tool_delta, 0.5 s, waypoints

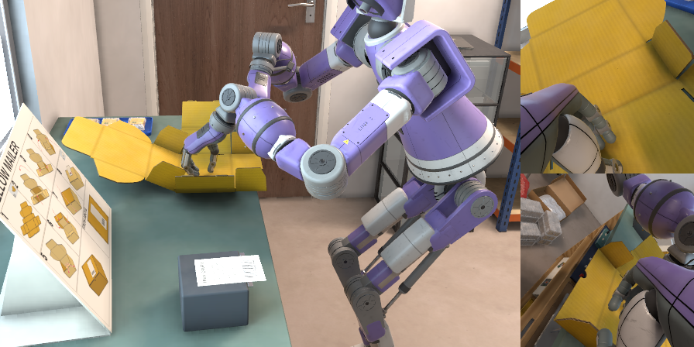R -10 570 1495, -31 95 -4, 7 -2 -100, 14, tips 18 26 107, 17 68 108, 6 44 74, -10 40 66. L -130 640 1346, 8 98 18, 99 -10 14, 20, tips 15 -29 125, 21 -64 125, 4 -65 125, -12 -65 122. Base. Camera 1480, 1 44 90, 100 -2 0

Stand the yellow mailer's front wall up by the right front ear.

R507505528502501503494t500505498i501495498m500500498r500500498 L496502518496501499507t500500500i500500500m500486506r498493502 B500500500
